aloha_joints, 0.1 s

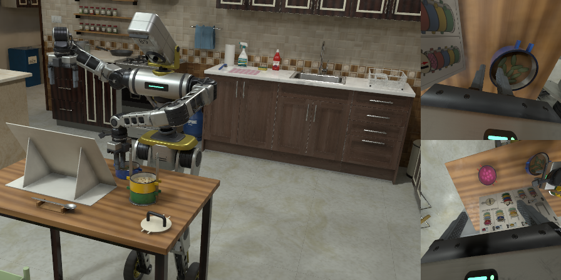R joints -1 110 33 113 -57 108 -145, 300 -356 403, 0 0 -100, 0 100 0, 110. L joints 82 -1 -106 98 -101 75 1, 311 -77 66, 0 0 -100, -99 17 0, 25. Torso joints 463. Base. Camera 1790 800 786, -90 -28 -32, -32 95 6
[1.431, -0.010, -1.849, 1.708, -1.755, 1.317, 0.017, 0.23, -0.022, 1.926, 0.578, 1.978, -0.999, 1.893, -2.529, 1.00, 0.463, 0.000, 0.000, 0.000]

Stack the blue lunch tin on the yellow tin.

[1.397, -0.016, -1.876, 1.675, -1.778, 1.291, -0.005, 0.23, -0.022, 1.926, 0.578, 1.978, -0.998, 1.893, -2.529, 1.00, 0.463, 0.000, 0.000, 0.000]
